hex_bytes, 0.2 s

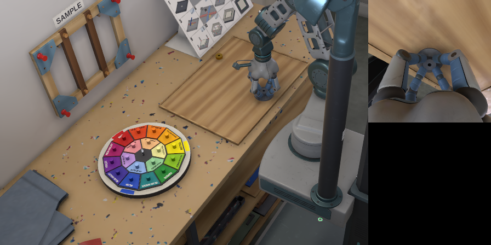R 124 1359 1437, 0 100 0, 68 0 73, 26, tips 0 -23 156, 23 0 156, 0 22 156, -22 0 156. Base. Camera 1388, -9 72 69, 99 13 0

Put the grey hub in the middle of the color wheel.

8018007F3800800800F288008E57716C480070E8006C470D941800708800800800
